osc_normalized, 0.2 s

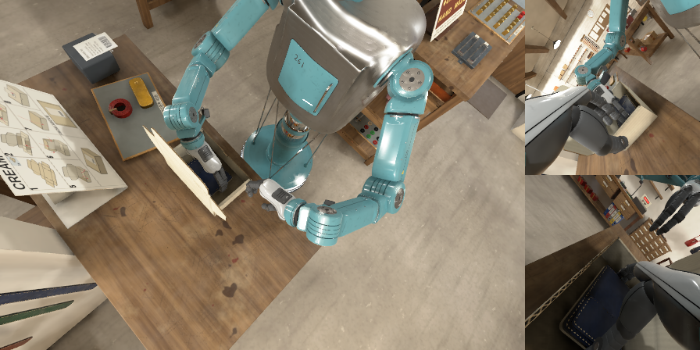R 546 4 29, 11 0 -99, -1 100 0, 96, tips 15 -25 115, 22 118 117, 4 117 119. L 516 187 142, 17 -23 -96, 3 97 -22, 34, tips 16 -23 124, 21 -71 126, 4 -71 125. Base. Camera 716 245 822, -35 -14 -93, -71 68 16

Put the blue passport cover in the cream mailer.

[0.001, 0.000, -0.081, 0.000, 0.000, 0.000, -1.00, 0.000, 0.000, 0.000, 0.000, 0.000, 0.000, 0.000, 0.000, 0.000, 0.000, 0.000, 0.000, 0.000, 0.000, 0.000, 0.30, 0.000, 0.000, 0.000, 0.000, 0.000, 0.000, 0.000, 0.000, 0.000, 0.000, 0.000, 0.000]
